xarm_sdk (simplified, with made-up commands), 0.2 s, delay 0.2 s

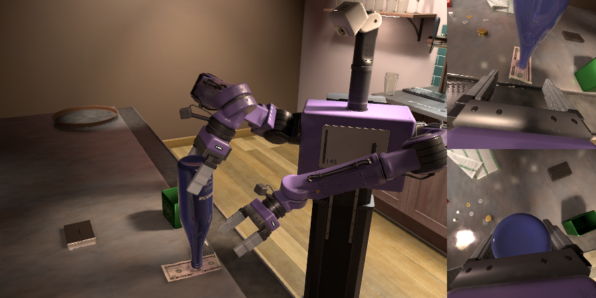R 574 -378 251, 28 -46 -85, -85 -52 0, 87. L 512 -291 60, 53 -68 -50, -79 -61 0, 94. Camera 1367 -70 663, -89 -25 -37, -28 96 0
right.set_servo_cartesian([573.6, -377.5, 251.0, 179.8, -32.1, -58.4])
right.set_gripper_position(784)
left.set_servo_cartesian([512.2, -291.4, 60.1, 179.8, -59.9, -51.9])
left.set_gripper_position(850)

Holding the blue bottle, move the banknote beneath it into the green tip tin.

right.set_servo_cartesian([573.7, -378.1, 249.9, 180.1, -31.7, -58.5])
right.set_gripper_position(543)
left.set_servo_cartesian([516.6, -295.7, 55.3, 179.7, -59.9, -51.8])
